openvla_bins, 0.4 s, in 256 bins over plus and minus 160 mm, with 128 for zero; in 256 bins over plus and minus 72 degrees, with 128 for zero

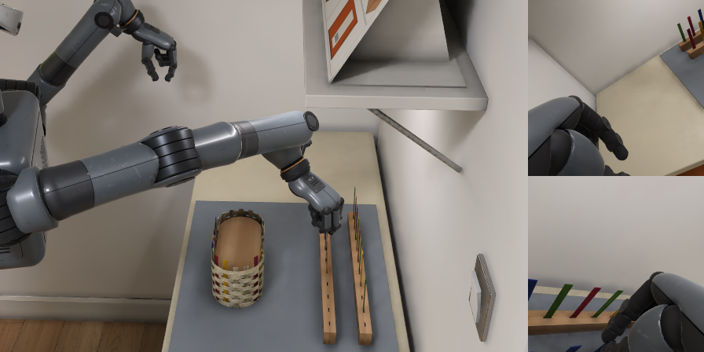R 133 112 1689, 8 84 53, 77 29 -57, 0, tips 17 38 123, 24 53 125, 6 44 75, -13 40 67. L -254 -251 1968, -1 84 54, -99 9 -14, 5, tips 17 -32 124, 25 -61 125, 6 -44 75, -13 -40 67. Base. Camera 1134, 0 -84 -54

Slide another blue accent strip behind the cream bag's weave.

127 90 103 128 128 128 0 128 131 127 127 122 126 128 128 126 128 128 126 128 128 128 128 128 128 11 128 128 128 128 128 128 128 128 128 128 128 128 128 128 128
